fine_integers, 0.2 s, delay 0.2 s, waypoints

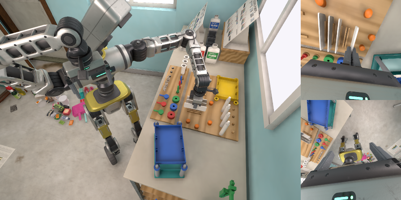R 281 -74 499, 0 0 -100, 0 -100 0, 110. L 358 409 113, 0 -1 -100, 66 -75 1, 3. Base. Camera 737 -102 929, -54 30 -78, 52 85 -4
28115,-7429,49939,-31413,6,1,11000,35823,40905,11327,29318,11075,17,277,0,0,0

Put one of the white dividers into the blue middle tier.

28133,-7447,49936,-31406,2,4,11000,39300,33912,17232,28992,12046,18,29,-57,0,3
